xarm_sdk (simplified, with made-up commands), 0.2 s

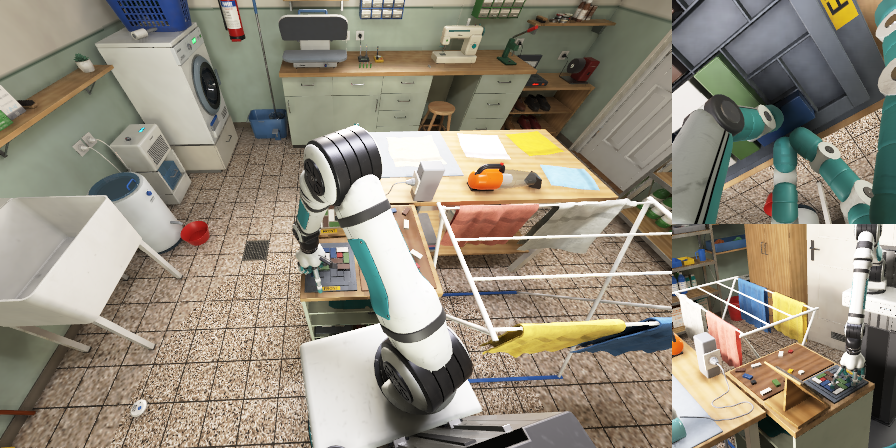R 488 147 37, 0 0 -100, 20 98 0, 11, tips 0 -15 146, 90 -29 145, 6 11 146, -7 11 146, -89 -29 145. Base. Camera 17 170 885, 61 -15 -78, -24 -97 0
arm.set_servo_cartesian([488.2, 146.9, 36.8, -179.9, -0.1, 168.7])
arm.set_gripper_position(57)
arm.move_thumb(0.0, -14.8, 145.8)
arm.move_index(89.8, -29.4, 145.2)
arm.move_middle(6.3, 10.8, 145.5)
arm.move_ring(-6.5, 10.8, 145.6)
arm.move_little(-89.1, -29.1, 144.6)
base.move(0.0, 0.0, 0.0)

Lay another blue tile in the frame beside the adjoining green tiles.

arm.set_servo_cartesian([488.4, 147.0, 36.9, -179.9, -0.1, 168.7])
arm.set_gripper_position(65)
arm.move_thumb(0.0, -17.3, 144.3)
arm.move_index(102.9, -33.4, 137.7)
arm.move_middle(9.8, 13.8, 144.5)
arm.move_ring(-10.0, 13.8, 144.5)
arm.move_little(-102.7, -33.6, 137.1)
base.move(-0.2, 0.1, 0.0)
